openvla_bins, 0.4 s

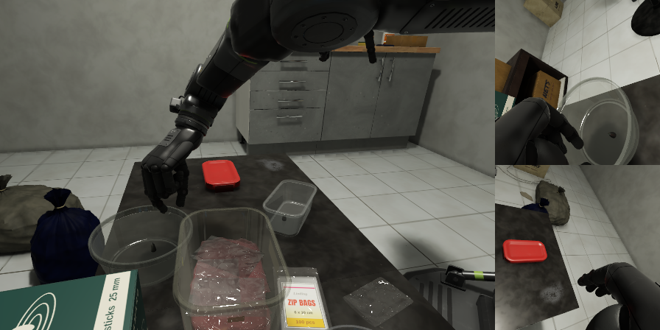R 239 -259 693, -2 92 39, -84 -22 49, 96, tips 15 -12 123, 21 106 124, 4 106 125, -13 107 122, -28 104 102. L -140 70 532, 10 96 26, 75 -25 62, 8, tips 15 -31 124, 15 -63 125, 6 -44 74, -10 -40 66, -21 -39 59. Camera 875, 2 -92 -39

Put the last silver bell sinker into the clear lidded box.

128 128 128 128 128 128 255 128 128 128 128 128 128 128 128 128 128 128 128 128 128 128 101 133 117 127 138 133 22 128 128 128 128 128 128 128 128 128 128 128 128 128 128 128
